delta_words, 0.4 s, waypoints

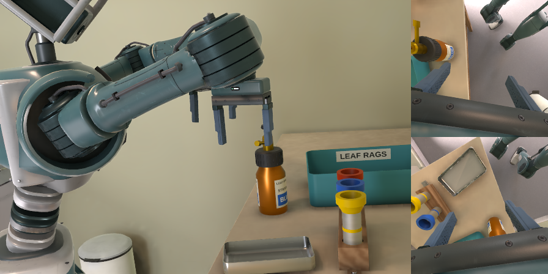R 56 222 961, -1 100 0, -89 -1 46, 91. L -3 219 1254, -7 96 -28, -86 8 50, 103. Base. Camera 1280, -2 21 98, 99 11 0

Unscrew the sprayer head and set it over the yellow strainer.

R right 0 tipnear 1 cw 50 L right 30 down 42 near 8 tipnear 15 ccw 9 tipleft 5 B500500500
